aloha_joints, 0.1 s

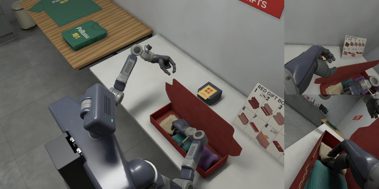R joints 12 40 -49 58 93 -63 -80, 507 87 36, 0 47 -88, 1 88 47, 6, tips 15 33 125, 24 53 126, 6 54 126, -11 43 56, -22 42 51. L joints 37 62 -17 67 73 -89 22, 615 254 333, -1 -82 -57, -100 0 2, 20, tips 15 -29 124, 24 -64 125, 6 -65 125, -10 -40 66, -21 -39 59. Torso joints 582. Base. Camera -103 -600 1382, 34 58 -74, 81 -58 -7
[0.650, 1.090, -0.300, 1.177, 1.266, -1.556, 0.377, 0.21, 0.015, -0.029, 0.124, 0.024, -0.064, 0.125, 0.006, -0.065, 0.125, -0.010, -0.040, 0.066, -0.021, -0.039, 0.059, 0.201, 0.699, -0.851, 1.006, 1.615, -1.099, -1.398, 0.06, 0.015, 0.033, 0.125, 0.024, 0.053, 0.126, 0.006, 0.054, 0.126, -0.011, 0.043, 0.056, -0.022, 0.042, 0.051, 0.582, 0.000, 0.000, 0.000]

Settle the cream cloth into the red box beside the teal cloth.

[0.650, 1.091, -0.300, 1.177, 1.266, -1.556, 0.377, 0.21, 0.015, -0.029, 0.124, 0.024, -0.064, 0.126, 0.006, -0.065, 0.126, -0.010, -0.040, 0.066, -0.021, -0.040, 0.059, 0.184, 0.702, -0.850, 1.005, 1.613, -1.087, -1.388, 0.00, 0.016, 0.053, 0.119, 0.022, 0.043, 0.123, 0.006, 0.045, 0.122, -0.011, 0.043, 0.055, -0.022, 0.042, 0.051, 0.582, 0.000, 0.000, 0.000]
